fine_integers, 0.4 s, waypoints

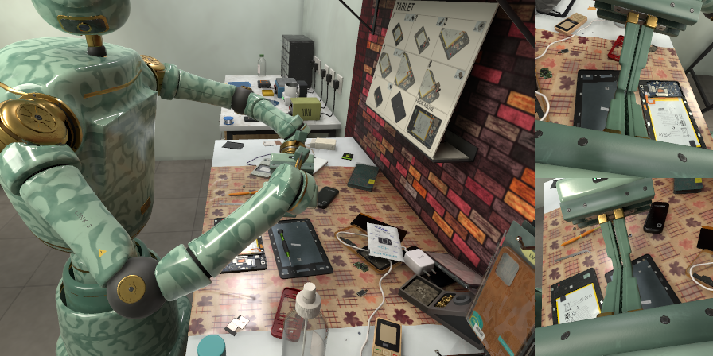R 547 -47 129, 0 79 -61, 100 0 0, 1. L 547 -24 116, 1 -85 -52, -100 0 -1, 2. Base. Camera 552 -714 553, -8 87 -48, 100 10 1
54666,-4694,12896,-16743,-16694,-8235,96,54663,-2447,11613,16028,-16065,9040,208,0,0,0

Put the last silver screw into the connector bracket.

54649,-4669,12873,-16746,-16691,-8233,504,54665,-2489,11582,16027,-16059,9033,406,0,-7,-2
